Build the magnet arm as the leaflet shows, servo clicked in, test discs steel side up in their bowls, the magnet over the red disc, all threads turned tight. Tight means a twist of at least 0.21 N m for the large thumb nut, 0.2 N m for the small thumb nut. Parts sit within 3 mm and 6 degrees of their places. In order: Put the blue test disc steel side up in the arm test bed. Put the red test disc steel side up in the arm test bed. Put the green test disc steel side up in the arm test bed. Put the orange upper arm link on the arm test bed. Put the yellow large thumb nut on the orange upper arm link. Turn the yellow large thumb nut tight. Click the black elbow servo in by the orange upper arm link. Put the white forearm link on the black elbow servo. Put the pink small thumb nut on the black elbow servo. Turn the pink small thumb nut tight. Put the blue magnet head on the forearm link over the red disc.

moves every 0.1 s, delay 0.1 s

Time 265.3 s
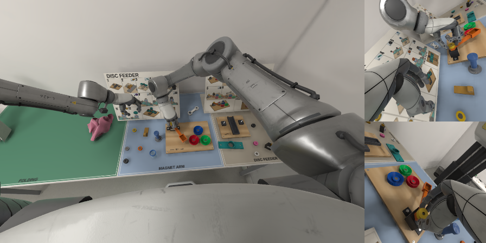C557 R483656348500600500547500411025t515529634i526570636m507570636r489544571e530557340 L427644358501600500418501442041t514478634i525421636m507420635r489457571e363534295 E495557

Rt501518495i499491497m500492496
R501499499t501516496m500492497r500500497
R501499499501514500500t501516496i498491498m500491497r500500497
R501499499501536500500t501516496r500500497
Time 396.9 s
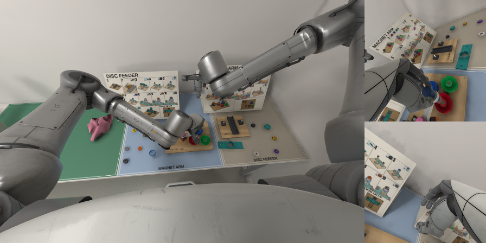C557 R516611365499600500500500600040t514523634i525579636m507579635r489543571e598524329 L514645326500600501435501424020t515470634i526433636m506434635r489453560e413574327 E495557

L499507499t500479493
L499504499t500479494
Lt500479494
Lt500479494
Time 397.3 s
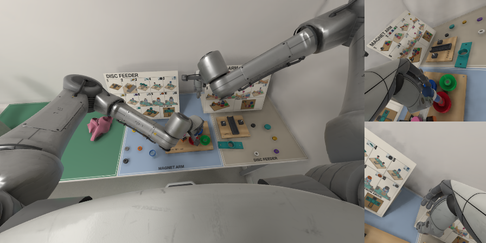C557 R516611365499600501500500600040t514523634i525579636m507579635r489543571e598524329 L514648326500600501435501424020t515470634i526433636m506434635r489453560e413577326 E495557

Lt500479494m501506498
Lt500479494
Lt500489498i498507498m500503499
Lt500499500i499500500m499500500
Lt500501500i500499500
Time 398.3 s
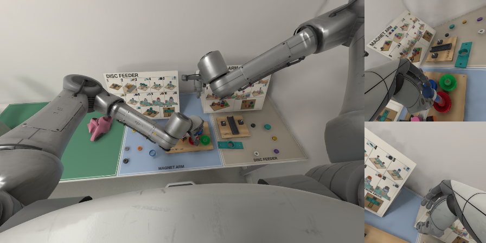C557 R516611365499600500500500600040t514523634i525579636m507579635r489543571e598524329 L514648326500600501435501424025t515473634i526431636m507431635r489453560e413577326 E495557

Lm500490500
Lt499504500r500501506
Lt500499500i500499500r500501506
Lr500501505
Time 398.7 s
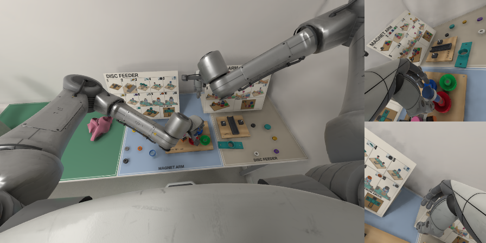C557 R516611365499600500500500600040t514523634i525579636m507579635r489543571e598524329 L514648326500600501435501424043t514480634i526419635m507421635r489455566e413577326 E495557

L500496499r500502504
L500491499r500501502
L499485499e500486504
L498479499
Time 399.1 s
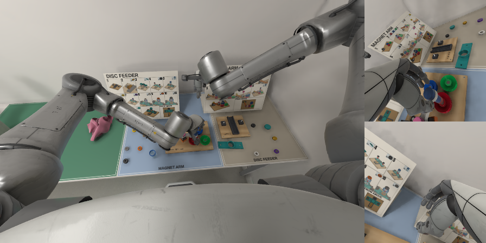C557 R516611365499600500500500600040t514523634i525579636m507579635r489543571e598524329 L514646326500600501435501424041t514478634i526420635m507420635r489457571e413576326 E495557

L493477506
L483478515
L472484525
L465493531e464479490
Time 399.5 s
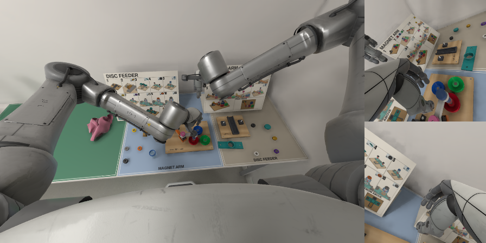C557 R516611365499600501500499600040t514523634i525579636m507579635r489543571e597524329 L509636331500600501435501424041t514478634i526420635m507420635r489457571e408567327 E495557

L459499531e461481486
L454502527
L450503518
L448503508
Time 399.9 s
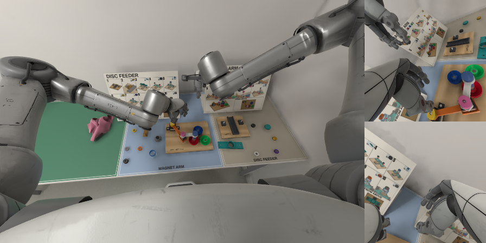C558 R516612365499600500500500600040t514523634i525579636m507579635r489543571e598524329 L491637344500600501435501424041t514478634i526420635m507420635r489457571e392560321 E495557

L447504500e458488471
L448504494e461488469
L453505493
L461508493
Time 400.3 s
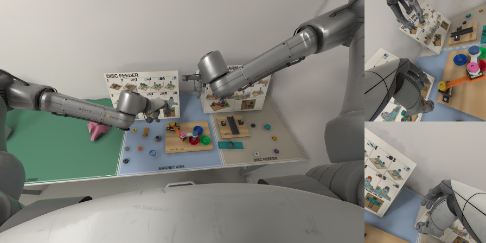C557 R516611365499600501500499600040t514523634i525579636m507579635r489543571e598524329 L468638344501600501435501424041t514478634i526420635m507420635r489457571e373556308 E495557

L473510495499500501500
L486512497
L495510499
L500505499
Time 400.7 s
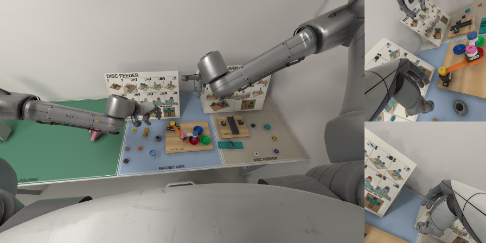C557 R516612365500600501500499600040t514523634i525579636m507579635r489543571e598524330 L458643343500600500435500424041t514478634i526420635m507420635r489457571e364556299 E495557

hold
hold
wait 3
L501499500
hold
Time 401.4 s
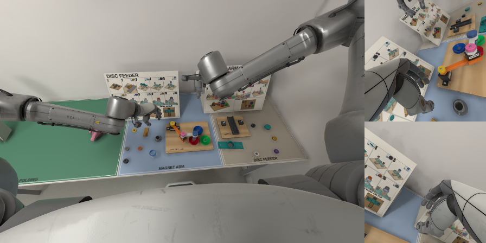C557 R516612365500600501500499600040t514523634i525579636m507579635r489543571e598524330 L458644343500600500435500424041t514478634i526420635m507420635r489457571e364557299 E495557

L501499499
hold
hold
hold
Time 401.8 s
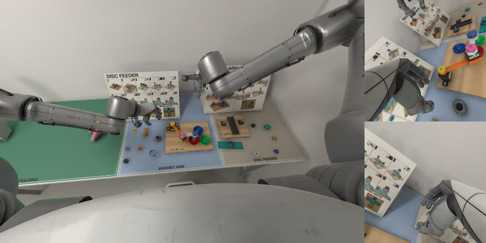C557 R516612365500600501500499600040t514523634i525579636m507579635r489543571e598524330 L458644343500600500435500424041t514478634i526420635m507420635r489457571e365557299 E495557

hold
hold
hold
hold
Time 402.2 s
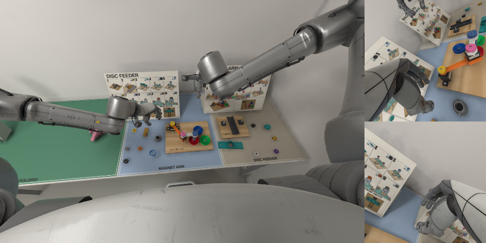C557 R516612365500600501500499600040t514523634i525579636m507579635r489543571e598524330 L458644343500600500435500424041t514478634i526420635m507420635r489457571e365557299 E495557

done
